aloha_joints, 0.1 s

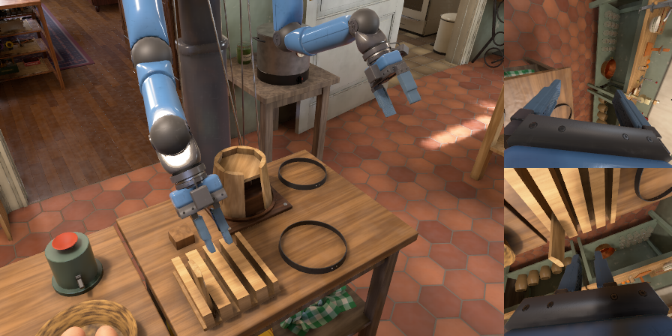R joints 6 27 63 17 -58 -14, 714 -231 168, 56 19 -81, -9 98 17, 26. L joints 11 -2 118 0 -71 -100, 558 303 282, 70 12 -71, 72 -5 70, 94. Torso joints 831. Base. Camera 1266 -387 743, -76 31 -58, 39 92 -1
[0.183, -0.028, 2.060, 0.007, -1.247, -1.751, 1.00, 0.112, 0.464, 1.105, 0.299, -1.009, -0.237, 0.27, 0.831, 0.000, 0.000, 0.000]

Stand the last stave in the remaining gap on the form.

[0.184, -0.027, 2.060, 0.007, -1.247, -1.751, 1.00, 0.193, 0.511, 1.022, 0.393, -0.944, -0.393, 0.27, 0.831, 0.000, 0.000, 0.000]
